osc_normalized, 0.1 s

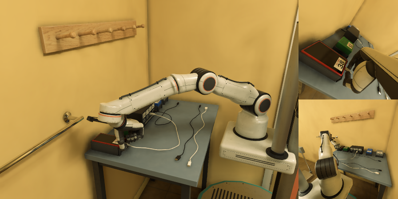R 578 398 32, 0 -7 -100, 8 -99 7, 0, tips 25 52 154, 26 81 156, 9 61 104, -14 57 93, -30 56 83. Base. Camera 70 1157 620, 42 -83 -36, -89 -45 -2

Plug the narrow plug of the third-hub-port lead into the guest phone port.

[-0.002, 0.000, 0.002, -0.001, 0.001, -0.008, 1.00, 0.001, 0.024, -0.014, 0.005, -0.019, -0.017, 0.000, 0.000, -0.007, 0.000, 0.000, -0.006, 0.001, 0.001, -0.006, 0.000, 0.000, 0.000]
